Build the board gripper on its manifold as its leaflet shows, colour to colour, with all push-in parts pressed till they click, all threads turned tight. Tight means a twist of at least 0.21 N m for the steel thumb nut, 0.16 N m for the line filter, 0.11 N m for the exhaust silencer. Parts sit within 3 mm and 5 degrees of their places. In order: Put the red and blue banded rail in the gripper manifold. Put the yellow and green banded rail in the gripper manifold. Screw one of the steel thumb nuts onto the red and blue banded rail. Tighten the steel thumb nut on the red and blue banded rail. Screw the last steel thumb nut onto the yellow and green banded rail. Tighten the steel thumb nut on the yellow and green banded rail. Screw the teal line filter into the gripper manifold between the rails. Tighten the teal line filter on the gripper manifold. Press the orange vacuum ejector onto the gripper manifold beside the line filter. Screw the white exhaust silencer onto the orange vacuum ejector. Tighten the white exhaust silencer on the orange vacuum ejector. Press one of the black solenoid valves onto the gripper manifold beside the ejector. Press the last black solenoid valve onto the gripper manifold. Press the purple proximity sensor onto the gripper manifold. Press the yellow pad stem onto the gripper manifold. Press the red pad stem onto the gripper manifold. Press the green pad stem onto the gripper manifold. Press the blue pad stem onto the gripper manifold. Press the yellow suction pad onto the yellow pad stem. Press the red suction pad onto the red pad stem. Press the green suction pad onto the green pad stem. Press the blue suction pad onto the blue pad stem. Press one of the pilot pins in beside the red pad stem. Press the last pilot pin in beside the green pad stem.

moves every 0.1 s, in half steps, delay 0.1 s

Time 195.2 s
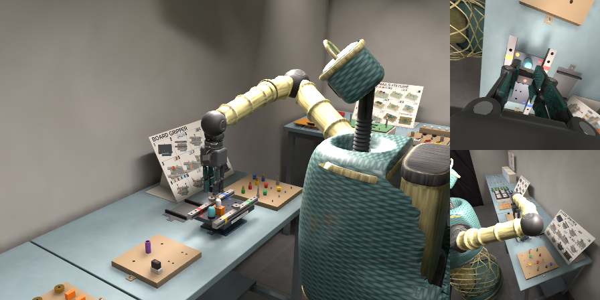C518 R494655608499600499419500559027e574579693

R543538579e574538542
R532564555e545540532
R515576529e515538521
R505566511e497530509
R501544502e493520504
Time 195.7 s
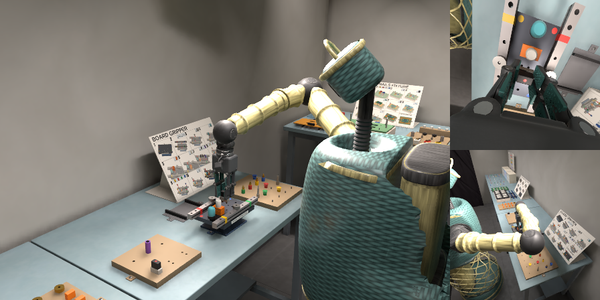C518 R502669623500600499419500559027e590589703

R502520499
R502506499
hold
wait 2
R499502498
R499504498
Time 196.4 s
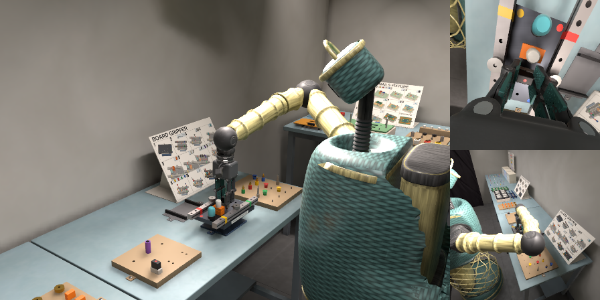C518 R502673624500600500419500559027e589592704

R499508498
R500510500
R500510500
R500512500
R501516497
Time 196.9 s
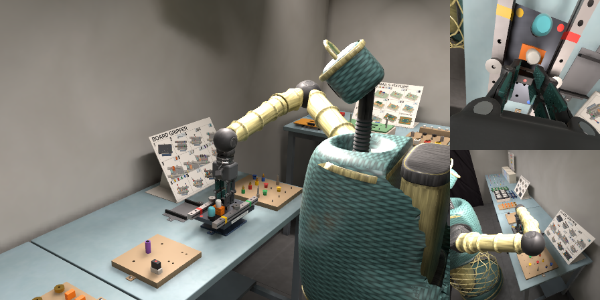C518 R502675623499600500419499559027e589592704

R499518498
R499520498
R500524500
R502522499
R502524499
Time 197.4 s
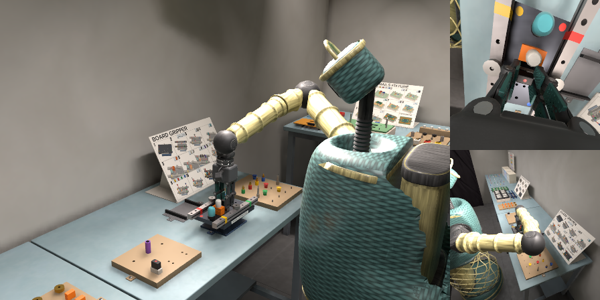C518 R502676623499600500419499559027e588593704

R501530497
R498500501500500500500
R500500500499500498500
hold
hold
